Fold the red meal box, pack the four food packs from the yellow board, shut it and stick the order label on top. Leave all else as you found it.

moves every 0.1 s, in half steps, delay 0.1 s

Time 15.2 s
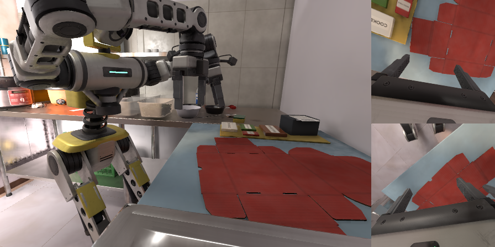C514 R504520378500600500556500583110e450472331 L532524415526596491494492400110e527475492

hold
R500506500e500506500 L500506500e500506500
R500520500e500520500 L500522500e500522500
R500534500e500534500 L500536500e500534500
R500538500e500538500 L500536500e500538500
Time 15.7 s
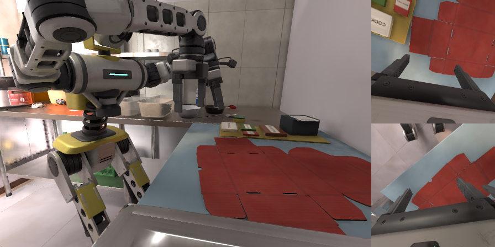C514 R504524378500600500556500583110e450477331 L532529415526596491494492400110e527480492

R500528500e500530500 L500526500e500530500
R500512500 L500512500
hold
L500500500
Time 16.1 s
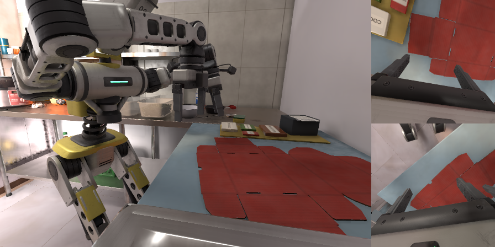C514 R504528378500600500556500583110e450480331 L532532415526596491494492400110e527483492

hold
hold
R510510465500542500493 L491508491500500500490
R519520432500586500487 L480516483500498500480
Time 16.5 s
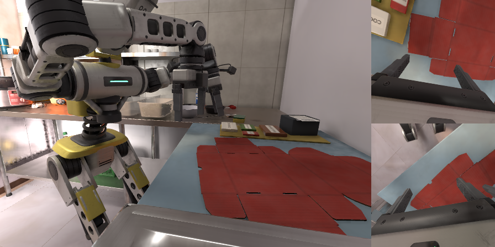C514 R504529376500600500566500575108e449481330 L531533415526596491494492400100e527483491

R522524417500600500500 L476520478
R524524419500600500493 L480520480500498500491
R524524421501600498500 L480522480
R523526423504600498494 L480522480500498500493
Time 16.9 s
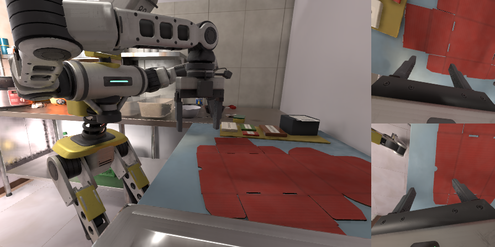C514 R510534358500600501600500509090e445483325 L526537410526596492495493400081e529484485

R521528426507600497500e483508483 L482524484
R523534430509600494495 L483526486499498502496
R523536433513598489500 L487530488
R524540436517598487495 L491532491500500500500
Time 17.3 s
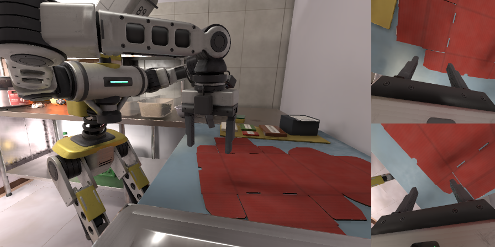C514 R514542342507600506578499437079e441486320 L522543407526596492497492400070e530485480

R524540436517598487500 L495534497
R524542439517596487496 L498534499e503510492
R521536444517586487500 L498530499e502506494
R517528453513568489500 L500524500
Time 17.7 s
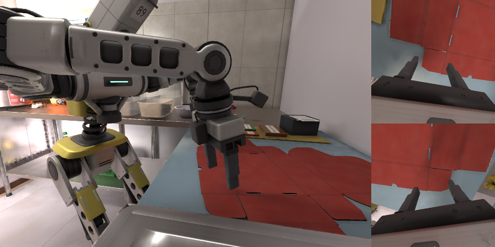C514 R519550329522597509518505402070e436492315 L522550406526596492497493400070e531488478

R510516473507540493500 L500514500
hold
hold
hold
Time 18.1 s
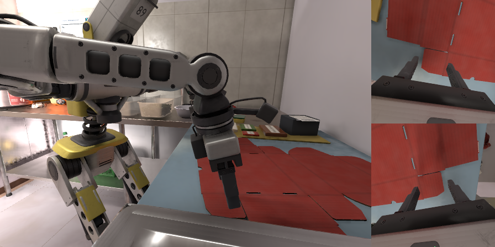C514 R521552325526596508501508400070e435493314 L522552406526596492497492400070e531488478

hold
hold
R501526506 L501526498
R501550508 L501550496
R500552507 L501550496
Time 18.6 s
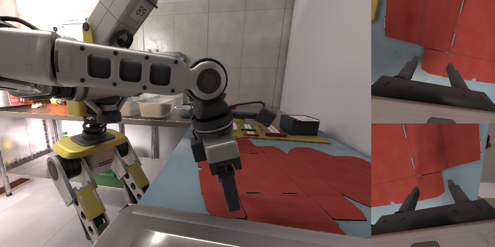C514 R521558326526596508501508400070e435496314 L522558406526596492497493400070e532491477

R500536503 L500536497
R499520502 L498520499
hold
hold
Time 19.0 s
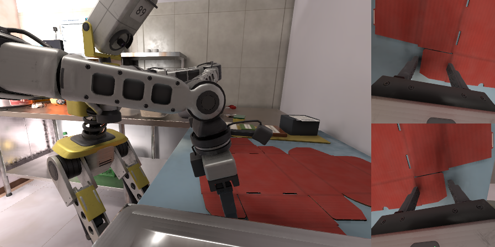C514 R521562327527596507501507400070e436498314 L522562406526596492497493400070e532493476

R500506507 L499504492
R500504514 L499502484
R498502516 L499502484
R500500510 L501498491
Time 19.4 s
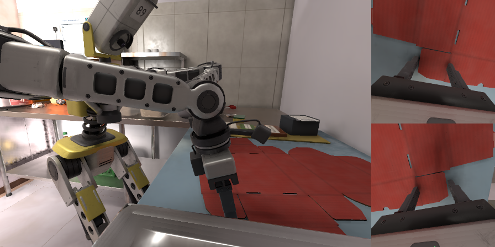C514 R521562328527596507501507400070e436497314 L521562404526596493497494400071e532493474

R501490506 L500488493
R501478506 L500476493
R499466512 L500466490
R500462517e502476504 L500462486
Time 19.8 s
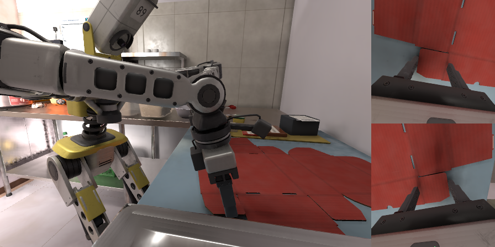C514 R521558329526596507501507400071e436495315 L522558404526596493497493400071e532491474

R500462520e504476505 L500462480
R501466526504498501500e505480506 L500464476496500499500
R500468532512496501500e499492502 L500466468487502501500
R498468533522494501500e497502498 L500468466478506499500e498490513
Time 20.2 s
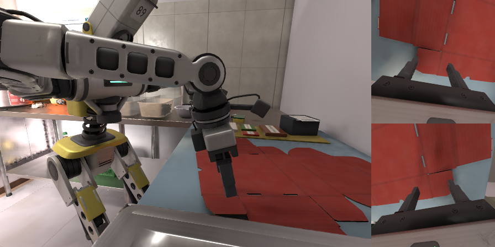C514 R521550334526596510502510401070e436491315 L521550399525596489496490401070e532488472

R498470538527494500500 L497468463473508500500e498492520
R498474540530492499500 L496472460470508501500
R499482543532492500500 L497482456468508500500
R499490543530492499480 L498492454470508501480
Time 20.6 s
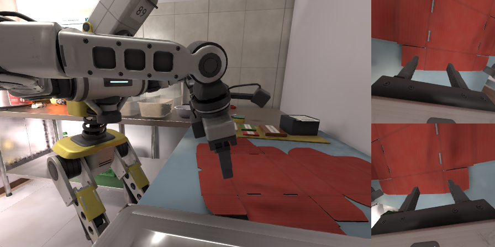C514 R520544342525591533507532405070e435494315 L521544390524591467490468406070e531489476

R500506542520494500500 L500506458480506500500
R502522536510498500462 L501522464490502500465
R502538531 L500538468
R503550527 L501548474
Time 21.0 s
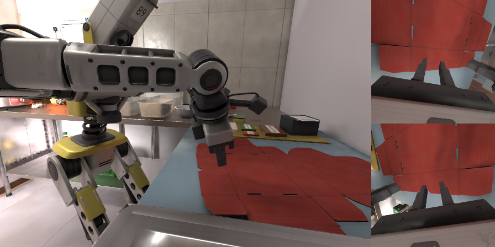C514 R521549351524587542510541409030e436498315 L521549382523588458488459409030e532493472

R501556526 L501554474
R501552523 L500554476
R500534514 L499534487
R497512508 L498510499500502500500
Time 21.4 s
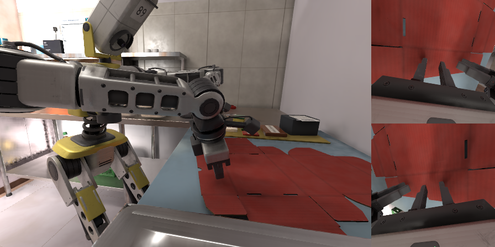C514 R521559355524587542510541409030e438503315 L521559377523588458488459409030e533498467

R488500506500506500500 L493500507500506500500e500492507
R477500511500512500500 L486500512500512500500
R464500519500518500500 L479500519500518500500
R454500526500522500500 L471500523500522500500
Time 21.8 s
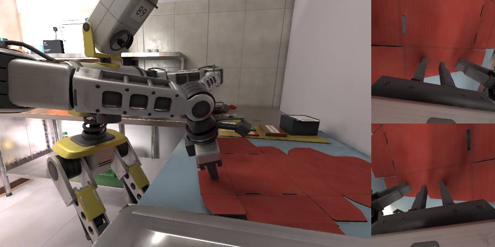C514 R516559358528588540502541409030e433501313 L518559380519588456480459411030e533498470

R450500528500524500500 L470500525500524500500
R452500530500526500500e468472487 L471500526500526500500
R455500529502526501500e473472490 L473500525500526500500
R455498529502526501500e477474494 L474500523500526500500
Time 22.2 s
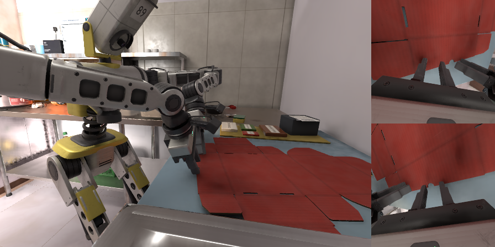C514 R506559364535587534485541410030e426496310 L512559385511588453464459416030e533498477

R457500529500526500500 L474500523500526500500
R459500530500526500500 L474500523500526500500
R459500530502526501500 L476500520499526502500
R460500528502524501500 L479500519500524503500
